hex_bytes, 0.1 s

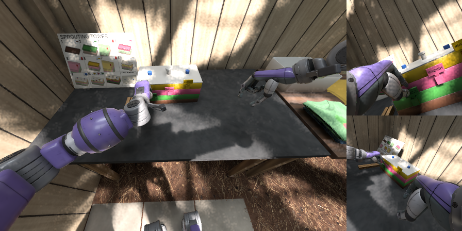R 272 293 315, -28 95 -13, -50 -3 86, 22, tips 15 21 124, 15 73 126, 6 44 74, -10 40 66. L -115 377 448, 5 79 62, 21 60 -77, 0, tips 14 -35 125, 19 -57 127, 7 -44 64, -10 -42 57. Base. Camera 480, 0 78 63, 100 0 0

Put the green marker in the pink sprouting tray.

800800800800800800C6A8008008008008008008008008008008008008037F87E5800800800FEB800800800800800800800800800800800800800800800
